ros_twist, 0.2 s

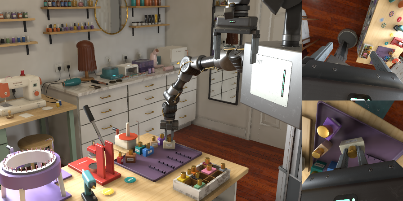R 222 -747 69, 0 0 -100, -90 44 0, 25. L 401 148 724, 0 0 -100, 45 -89 0, 110. Base. Camera 981 989 881, -33 -90 -28, -94 35 -1

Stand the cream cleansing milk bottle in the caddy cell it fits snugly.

right_twist: {linear: {x: 0.005, y: 0.020, z: 0.160}, angular: {x: 0.00, y: 0.00, z: 0.13}}
right_gripper: {position: 0.000}
left_twist: {linear: {x: 0.000, y: 0.000, z: 0.000}, angular: {x: 0.00, y: 0.00, z: 0.00}}
left_gripper: {position: 0.110}
cmd_vel: {linear: {x: 0.000, y: 0.000}, angular: {z: 0.00}}
